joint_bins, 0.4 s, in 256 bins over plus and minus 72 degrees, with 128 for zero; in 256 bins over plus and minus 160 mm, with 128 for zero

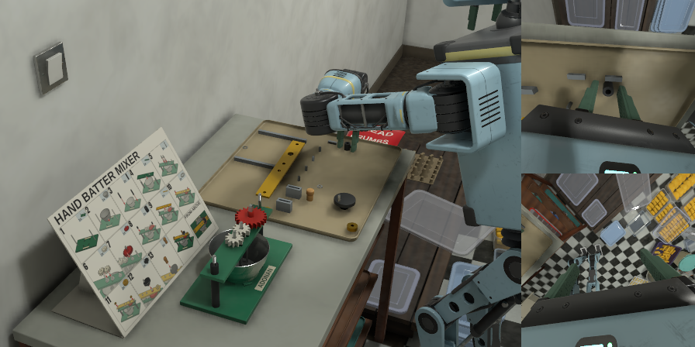R joints 11 126 26 117 126 -83 37, 383 -347 346, 0 0 -100, 0 -100 0, 110. L joints 94 22 -89 88 -107 84 -6, 499 85 19, -1 2 -100, -96 -29 0, 34. Torso joints 442. Base. Camera -730 1453 1067, 65 -54 -53, -64 -77 1

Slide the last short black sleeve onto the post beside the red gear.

128 128 128 128 128 128 128 255 128 128 128 128 128 128 128 22 128 128 128 128
